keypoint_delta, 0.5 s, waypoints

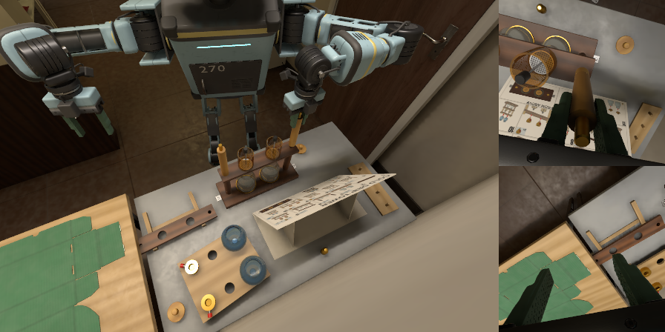R -439 505 422, 2 98 -18, 100 0 10, 70. L 160 566 511, 1 100 -1, 90 0 44, 25. Base. Camera 1604, 0 86 52, 100 0 0

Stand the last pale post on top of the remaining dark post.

R500500500 L500515499480501489522501510 B500500500
